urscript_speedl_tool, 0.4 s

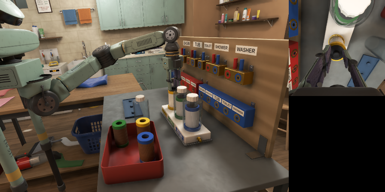R 123 271 829, 1 100 0, -90 1 -43, 30. Base. Camera 435, -3 35 94, 100 9 0

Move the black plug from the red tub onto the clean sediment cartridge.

speedl(in_tool([-0.002, 0.021, -0.060, -0.01, 0.01, 0.06]), a=5)
rq_move(133)
set_base([0.000, 0.000, 0.000])
